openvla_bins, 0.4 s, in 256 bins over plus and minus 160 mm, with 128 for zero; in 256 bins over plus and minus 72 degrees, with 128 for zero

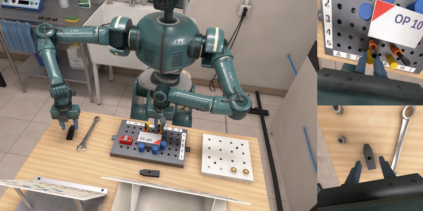R -405 98 1109, -5 73 68, 100 0 7, 47. L 5 98 1114, -4 73 69, -99 -13 7, 19. Base. Camera 874, 5 -73 -68

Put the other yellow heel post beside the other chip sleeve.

127 132 132 128 129 129 108 128 129 129 128 128 128 0 128 128 128
